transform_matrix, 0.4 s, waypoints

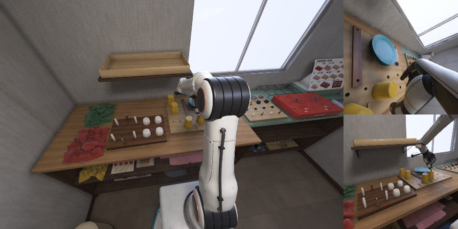R 626 -180 997, -29 -28 -91, 65 -76 3, 55, tips 21 14 177, 21 118 178, 9 62 105, -14 57 94, -30 55 85. Base. Head -8 45. Camera 23 145 1590, 70 -10 -70, -14 -99 0
matrix: 0.705 0.647 -0.291 0.626 0.581 -0.762 -0.285 -0.180 -0.406 0.031 -0.913 0.997; gripper: 0.055; thumb: 0.021 0.014 0.177; index: 0.021 0.118 0.178; middle: 0.009 0.062 0.105; ring: -0.014 0.057 0.094; little: -0.030 0.055 0.085
base: 0.000 0.000 0.000
head: -0.141 0.780

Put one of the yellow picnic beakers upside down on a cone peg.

matrix: 0.704 0.647 -0.292 0.629 0.578 -0.761 -0.294 -0.179 -0.413 0.039 -0.910 0.969; gripper: 0.047; thumb: 0.022 0.019 0.177; index: 0.021 0.113 0.178
